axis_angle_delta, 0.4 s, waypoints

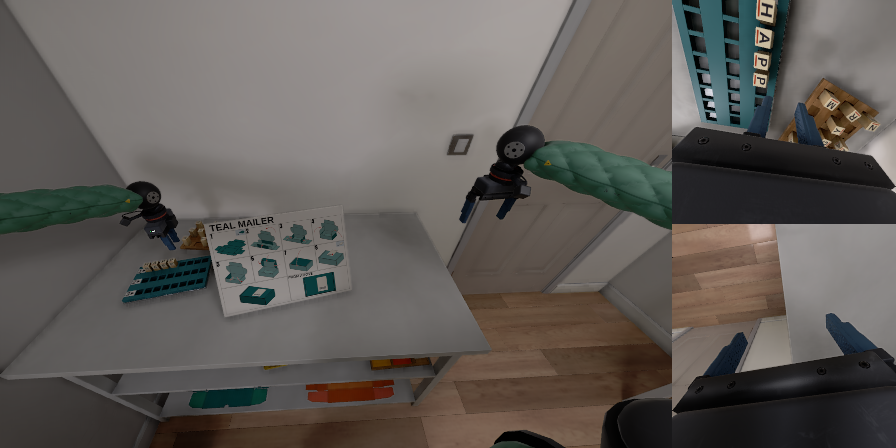R 600 -516 1082, 0 0 -100, 0 100 0, 110. L 833 498 895, 0 0 -100, 100 7 0, 33. Base. Camera 145 -13 1479, 77 -12 -63, -15 -99 0

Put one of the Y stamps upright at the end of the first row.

right position: 0.1 -0.1 -0.1; rotation: 0.65 0.76 0.07 0.1
left position: 8.9 -3.0 -0.2; rotation: 0.07 -0.08 -0.99 3.8
base: 0.0 0.0 0.1
